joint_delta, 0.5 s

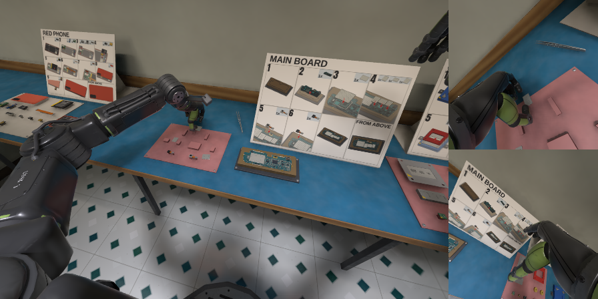R joints 113 43 -67 81 -102 101 -144, 534 -254 326, 0 0 -100, 100 0 0, 96, tips 15 -12 123, 21 106 124, 4 106 125, -13 107 122, -28 104 102. L joints 75 47 -69 82 60 -67 33, 623 280 18, -1 -1 -100, -100 3 1, 19, tips 17 -23 106, 17 -70 107, 6 -44 74, -9 -40 66, -21 -39 59. Torso joints 230. Base. Head 16 44. Camera 102 23 443, 69 20 -70, 27 -96 0

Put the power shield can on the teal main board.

R500500500501500500500500 L493503500504494513501498t500499500i500500501m500500501r500500501l500500501 B500500500
